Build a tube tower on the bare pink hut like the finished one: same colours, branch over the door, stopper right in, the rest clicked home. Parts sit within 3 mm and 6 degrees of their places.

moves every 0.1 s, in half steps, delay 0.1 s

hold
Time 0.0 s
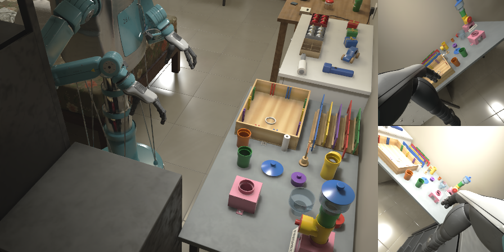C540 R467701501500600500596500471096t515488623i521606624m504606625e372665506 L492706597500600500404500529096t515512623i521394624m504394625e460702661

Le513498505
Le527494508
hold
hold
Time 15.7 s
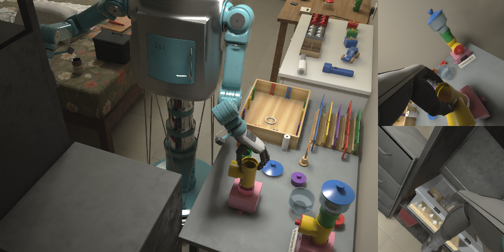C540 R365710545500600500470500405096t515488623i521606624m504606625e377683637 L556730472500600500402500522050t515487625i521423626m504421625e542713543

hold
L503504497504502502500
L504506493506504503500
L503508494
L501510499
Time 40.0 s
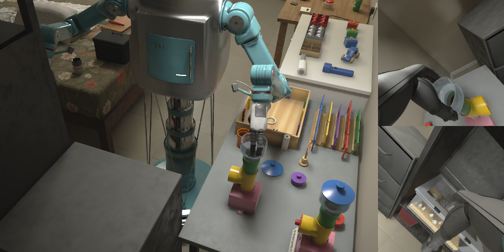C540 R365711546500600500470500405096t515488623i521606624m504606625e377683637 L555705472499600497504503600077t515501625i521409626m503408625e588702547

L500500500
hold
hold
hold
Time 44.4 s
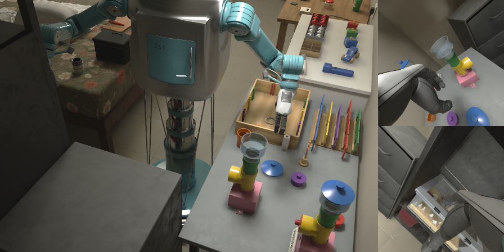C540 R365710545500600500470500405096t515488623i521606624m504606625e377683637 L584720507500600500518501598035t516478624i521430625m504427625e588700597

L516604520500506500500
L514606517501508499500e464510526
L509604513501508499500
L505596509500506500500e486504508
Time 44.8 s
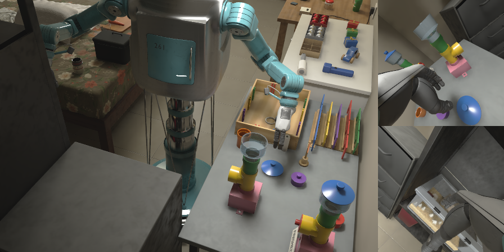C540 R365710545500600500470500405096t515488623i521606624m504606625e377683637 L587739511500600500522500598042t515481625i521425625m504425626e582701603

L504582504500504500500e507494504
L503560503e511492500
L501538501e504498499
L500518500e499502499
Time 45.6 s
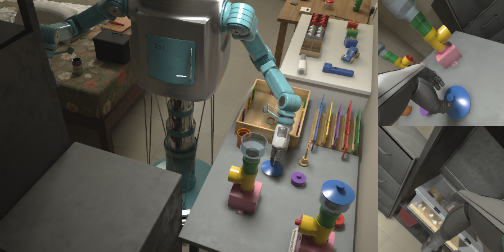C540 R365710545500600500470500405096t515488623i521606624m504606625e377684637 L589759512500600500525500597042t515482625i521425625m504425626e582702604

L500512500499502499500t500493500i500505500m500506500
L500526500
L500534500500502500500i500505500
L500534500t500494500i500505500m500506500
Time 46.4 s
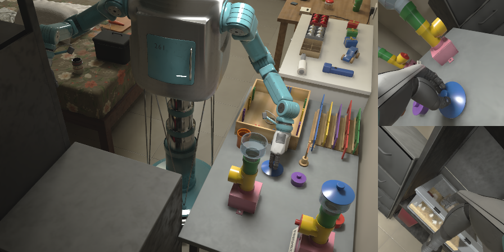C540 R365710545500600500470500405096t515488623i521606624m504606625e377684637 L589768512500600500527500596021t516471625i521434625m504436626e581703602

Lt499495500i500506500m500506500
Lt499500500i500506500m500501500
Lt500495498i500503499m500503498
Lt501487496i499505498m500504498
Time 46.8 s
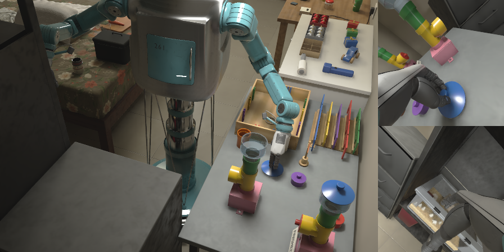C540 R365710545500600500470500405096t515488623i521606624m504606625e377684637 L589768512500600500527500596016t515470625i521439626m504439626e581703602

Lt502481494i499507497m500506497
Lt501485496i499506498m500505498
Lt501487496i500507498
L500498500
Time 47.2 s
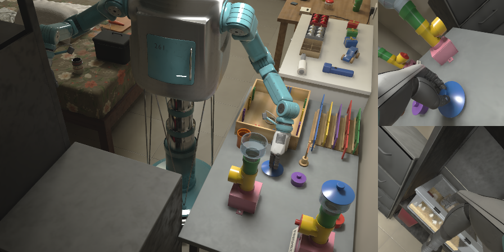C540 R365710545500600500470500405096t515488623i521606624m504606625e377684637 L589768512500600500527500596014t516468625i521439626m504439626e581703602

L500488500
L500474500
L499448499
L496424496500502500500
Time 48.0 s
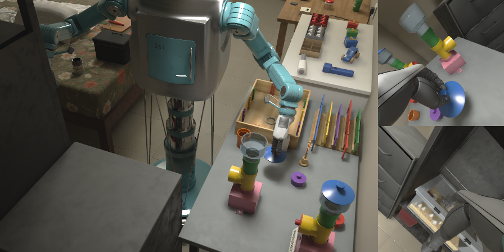C540 R365710545500600500470500405096t515488623i521606624m504606625e377683637 L587744510501600500528500596013t516468625i521439625m504439626e585699604

L485396481501504501500i499510497
L482396478501504501500
L478396474
L477398472500504500500
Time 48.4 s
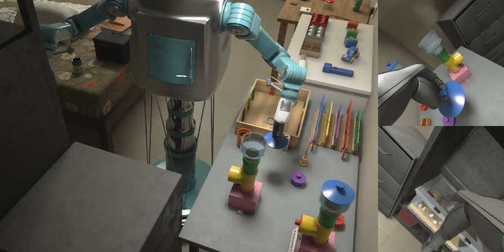C540 R365710545500600500470500405096t515488623i521606624m504606625e377683637 L584722506500600500531500595013t516467624i521439625m504439626e594696598

L473402468
L470404465500504500500
L466408458
L462412453499504501500
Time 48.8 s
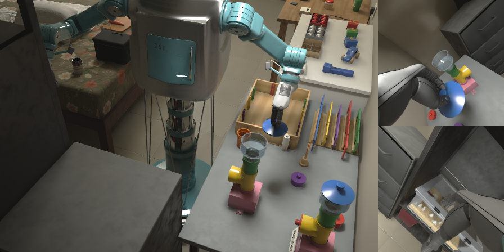C540 R365710545500600500470500405096t515488623i521606624m504606625e377683637 L577699498501600500533500594013t516467624i521439625m504439626e608688577

L455420446
L448428439500504500500
L443446430500504500500
L437468424499504501500
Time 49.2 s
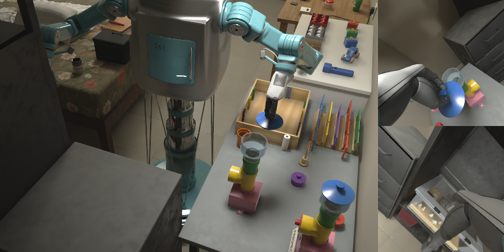C540 R365710545500600500470500405096t515488623i521606624m504606625e377683637 L568685488501600500536500593013t516467624i521439625m504439626e614678560

L442498429
L451522439499502501500
L469532461
L485528481499502501500
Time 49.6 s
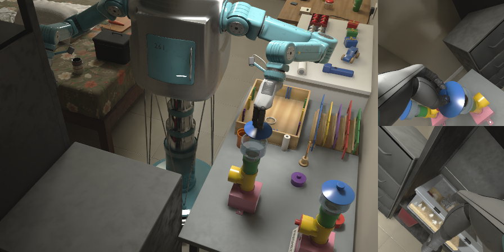C540 R365710545500600500470500405096t515488623i521606624m504606625e377683637 L557686473501600500537499593013t516467624i521439625m504439626e618654544

L495520494
L499510499t500486496i500509497
Lt500488497i500507498m500505498
hold
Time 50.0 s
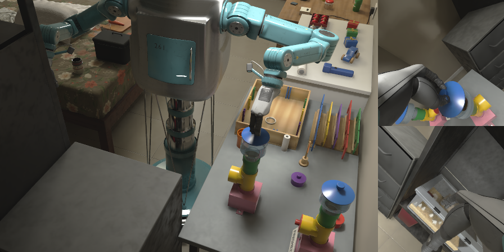C540 R365710545500600500470500405096t515488623i521606624m504606625e377683637 L556689472500600500538500593013t516468625i521439625m504439626e618653544

Lt500488496
hold
hold
L499508501499500499500
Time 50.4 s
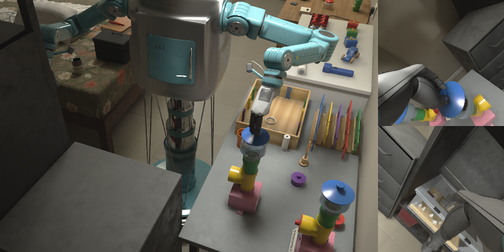C540 R365710545500600500470500405096t515488623i521606624m504606625e377683637 L556689472500600500538500593013t515468624i521439625m503439626e618654544

L498516504
L498520504497500500500
L500522503
L500518500e501500504
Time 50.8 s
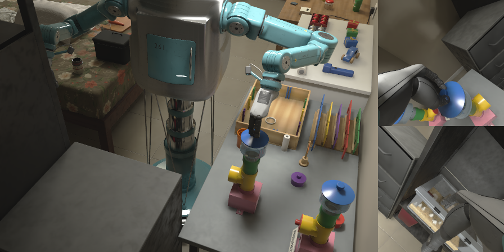C540 R365710545500600500470500405096t515488623i521606624m504606625e377683637 L556692473501600498538501593013t515468624i521439625m503439626e618656545

L500514500t500487496i499508497m501506497e501492501
L500516500t501485496i499509497e500496500
L500518500t501483495m501507497e499506501
L500522500501500499500i500509497e499510501
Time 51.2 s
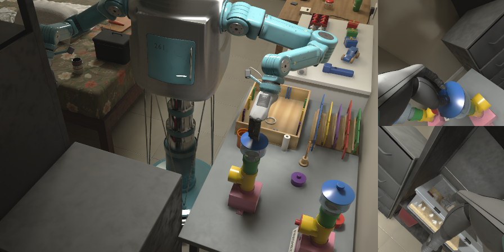C540 R365710545500600500470500405096t515488623i521606624m504606625e377684637 L556695473501600497538502593013t515468624i521440625m504440625e618656545

L500530500e499508501
L501536501t502482494e500506503
L503538500e501508504
L501536501
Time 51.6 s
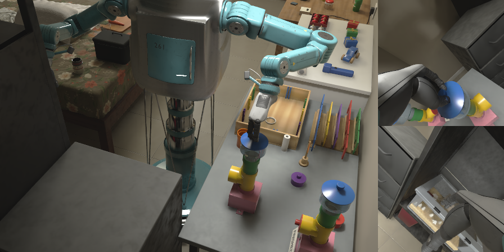C540 R365711546500600500470500405096t515488623i521606624m504606625e377684637 L555696473501600496538503593013t515469625i522441624m504440624e618656545

hold
L503526500
L503514503
L501500501
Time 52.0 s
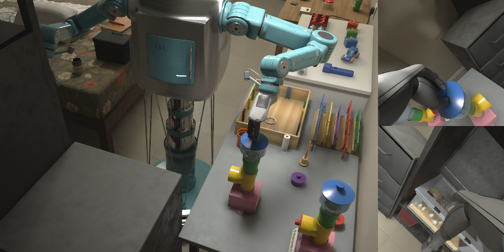C540 R365710545500600500470500405096t515488623i521606624m504606625e377684637 L555696473501600497538502593013t515469624i522441624m504440624e618656545

L501490501
L501488501
L500490500
hold
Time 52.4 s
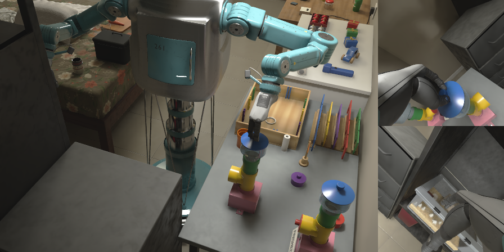C540 R365710545500600500470500405096t515488623i521606624m504606625e377684637 L556695473501600499538501593013t516467624i522440625m504439625e618657545

Lt501483495i499510497m501508497
hold
Lt500492497i499505498m500504498
Lt500500499i500500499m499500500
Lt500501500i500499500m500499500
Lt500501500i500498500m500498500
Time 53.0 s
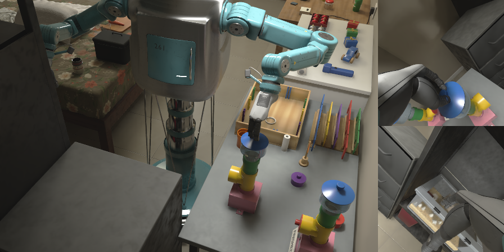C540 R365710545500600500470500405096t515488623i521606624m504606625e377684637 L556694473501600498538501593015t516469624i522440625m503439626e618656545

Lt500501500i500497500m500497500
Lt500502500i500497500m500497500
Lt499509499i500491500m500492499
Lt499510500i500490501m500490500
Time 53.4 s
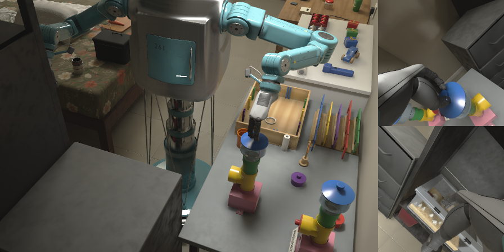C540 R365710545500600500470500405096t515488623i521606624m504606625e377684637 L556694473501600498538501593020t516471625i522437625m504435626e618656545

Li499491500m500492500
Lt500504500
hold
hold
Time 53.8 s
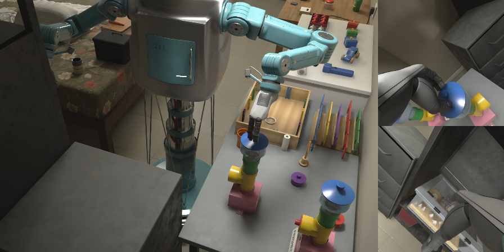C540 R365710545500600500470500405096t515488623i521606624m504606625e377684637 L556694473501600498538501593038t515480624i521427625m504427626e618656545

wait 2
L500494500
L500482500
L504466499500498500500
L513454496500496500500
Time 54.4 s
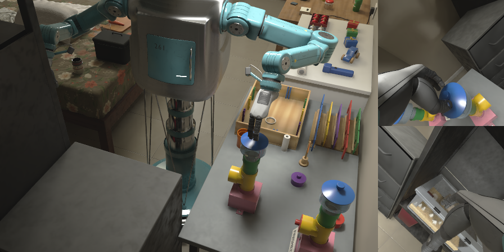C540 R365710545500600500470500405096t515488623i521606624m504606625e377684637 L556692473501600498538501593038t515480624i521427625m504427626e618656545

L536454488500490500500
L567468478500480500500
L590492471501472501500
L597518469501470501500
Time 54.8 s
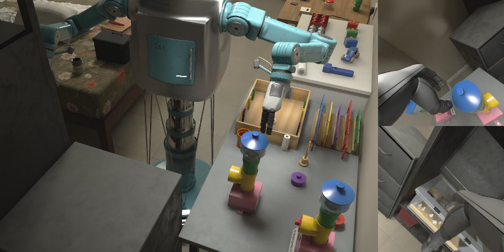C540 R365710545500600500470500405096t515488623i521606624m504606625e377684637 L566684470501600498528501596038t515480624i521427625m504427626e618658545

L594540469500470500500
L590554471500470497500e496530523
L586562472500470497500e498522521
L580568474500470500500
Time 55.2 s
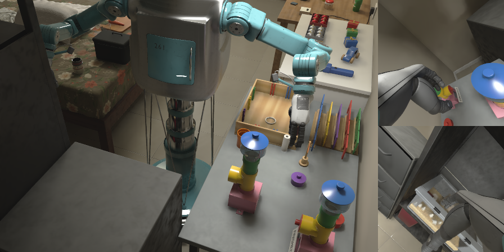C540 R365710545500600500470500405096t515488623i521606624m504606625e377683637 L585692463501600499506501600038t515480624i521427625m504427626e617666550

L577574477500470500500
L574576477499472499500
L572580477499472499500
L569582477500470500500
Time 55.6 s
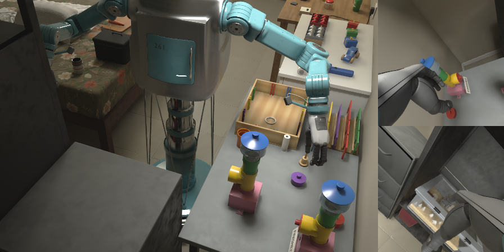C540 R365710545500600500470500405096t515488623i521606624m504606625e377683637 L602708459500600500485501599038t515480624i521427625m504427626e616671553

L566584477500470500500
L563584477499470499500
L560586479499470499500
L559590481500470500500
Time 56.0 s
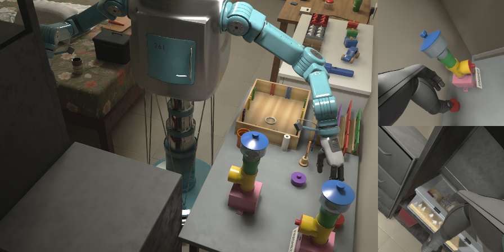C540 R365710545500600500470500405096t515488623i521606624m504606625e377683637 L616726454500600500464500593038t515480624i521427625m504427626e613676550

L559590481500470500500
L556592481499470499500
L549588482497472500500
L542580483499476499500
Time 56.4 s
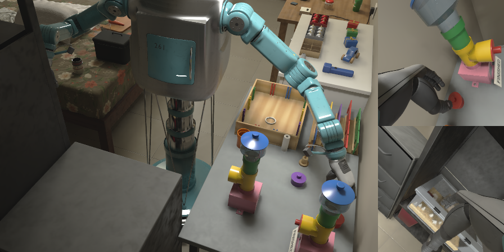C540 R365710545500600500470500405096t515488623i521606624m504606625e377683637 L628745451500600501445499583038t515480624i521427625m504427626e605683543

L532564487499482499500
L517544492499490499500
L507526496
L503512497500498500500
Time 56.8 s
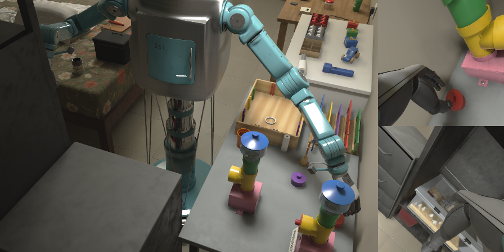C540 R365710545500600500470500405096t515488623i521606624m504606625e377683637 L633757449500600500436500577038t515480624i521427625m504427626e597687534

L501504499
hold
hold
hold
L501514501499500499500t500495500i500504500m500506499
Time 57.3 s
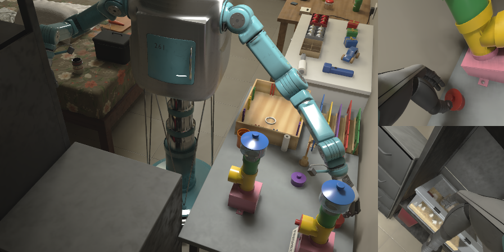C540 R365710545500600500470500405096t515488623i521606624m504606625e377683637 L633758448500600500436500576038t515480624i521427625m504427626e596688533

L501526501
L500534500i500504500
L500534500t500496500i500504500m500505500
L500528500i500504500
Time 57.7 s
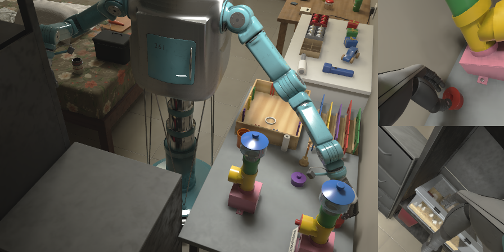C540 R365710545500600500470500405096t515488623i521606624m504606625e377683637 L634764449500600500436500577029t515475624i521431625m504432625e592688529

L500520500t500497500i500504500m500504500
Lt500497500i500504500m500505500
Lt500496500i500504500
Li500504500m500504500
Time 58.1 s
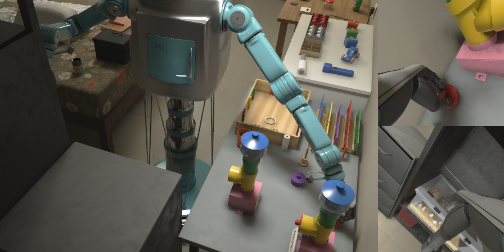C540 R365710545500600500470500405096t515488623i521606624m504606625e377683637 L634767449500600500436500577020t516472624i521435625m504438625e590688527

L500500500t500496500i500504500m500505500
Lt499496500i500504500
Li500504500m500505500
Lt500501500i500505500m500505500
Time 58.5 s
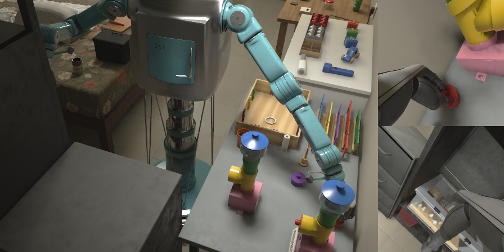C540 R365710545500600500470500405096t515488623i521606624m504606625e377683637 L634767449500600500436500576013t516469624i521439625m504442625e590688527

Lt501495498i500503499m501502499
Lt501487496i500506497m501502498
L500500500t502480493i499508496m501503497
L500488500t501483495
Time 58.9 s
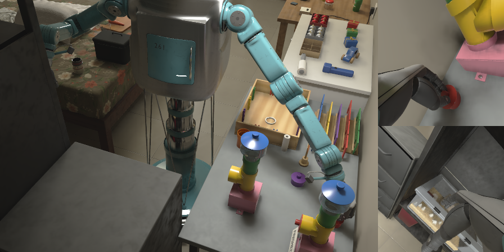C540 R365710545500600500470500405096t515488623i521606624m504606625e377683637 L634767449500600500436500576011t516468624i521441625m504444625e590688527

L499472501i499509497m500506498
L497450508503506492500i500510497
L488432519505510485500
L476428539506514478500
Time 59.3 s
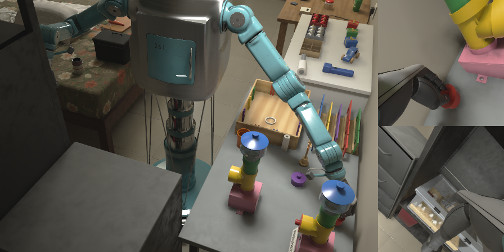C540 R365710545500600500470500405096t515488623i521606624m504606625e377683637 L633761449502600501437501577009t516466624i521441625m504443625e595689533

L463432554508518473500e564476583
L451442565508520471500
L442454573510520469500
L438464577511520471500
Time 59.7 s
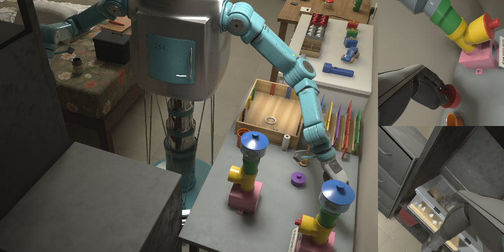C540 R365710545500600500470500405096t515488623i521606624m504606625e377683637 L627747460522598504447508584009t516466624i522441625m504443625e607685550

L435472580511520471500
L432480580510520469500
L428486578510520469500
L424490574511520471500e504498519
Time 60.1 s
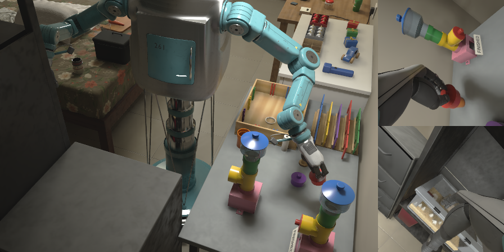C540 R365710545500600500470500405096t515488623i521606624m504606625e377683637 L614741476543590505462513592009t516466624i522441625m504444625e612681562

L421494571511520471500
L418498568511518468500
L414500566511518468500
L410504559510520469500
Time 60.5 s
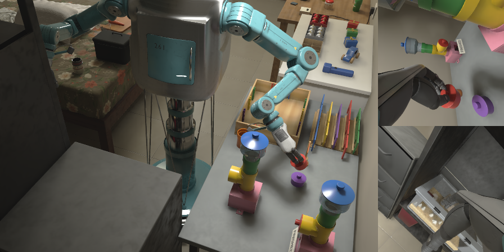C540 R365710545500600500470500405096t515488623i521606624m504606625e377683637 L599738491563578504479513597009t516466624i522441625m504444625e611683565

L408506553510520469500
L405510548510520469500
L402512542510518469500e420580523
L400514533510518469500e401584541
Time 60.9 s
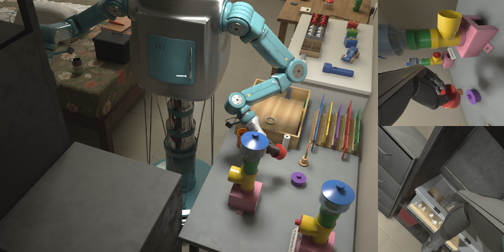C540 R365710545500600500470500405096t515488623i521606624m504606625e377683637 L580739503579561498496509600009t516466624i522441625m504444625e602695565

L397514528510520469500e391576547
L396516515510520469500e391562542
L396518506510520469500e399546518
L397518495510520469500
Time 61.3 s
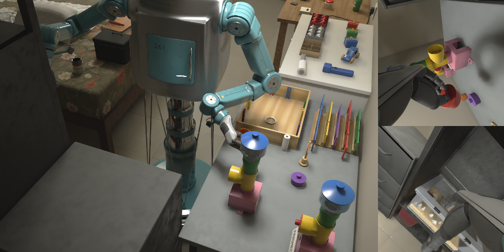C540 R365710545500600500470500405096t515488623i521606624m504606625e377683637 L556742508591540489512500599009t516466624i522441625m504444625e574713574

L400520484510520469500
L405522471511520471500
L408520460509520472500
L415520448508520471500
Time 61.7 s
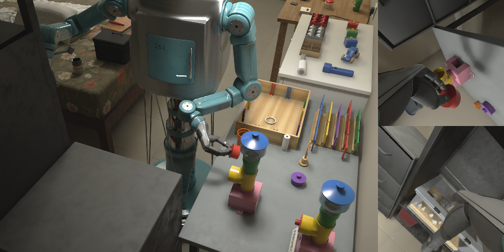C540 R365710545500600500470500405096t515488623i521606624m504606625e377683637 L538744504595523479524490597009t516466624i522441625m504444625e561717569

L427520437508520471500
L458518432509518475500
L490514433509514481500
L514508451506508489500
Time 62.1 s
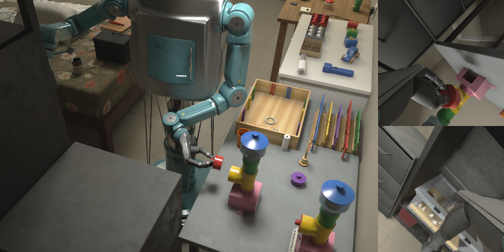C540 R365710545500600500470500405096t515488623i521606624m504606625e377683637 L523748491594504467533478592009t516466624i522441625m504444625e547718559

L524504473
L519502491500502500500
L510500499
hold
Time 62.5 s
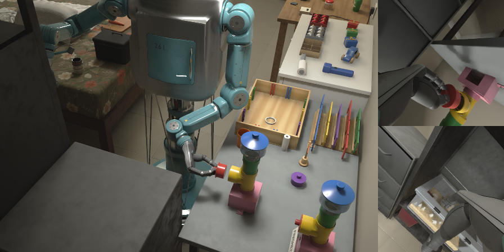C540 R365710545500600500470500405096t515488623i521606624m504606625e377683637 L526749484593500463535474590009t516466624i522441625m504444625e549717555

L501500499
hold
Lt502486496i499510496m501506497
hold
L503498500500502500500
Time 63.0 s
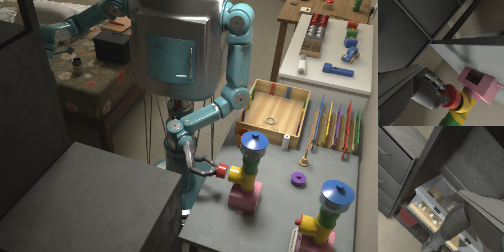C540 R365710545500600500470500405096t515488623i521606624m504606625e377683637 L527749484593500463536474590009t516466624i522441625m504444625e549717555

L510498499499508499500
L517500498499510499500
L521500496
L520500492
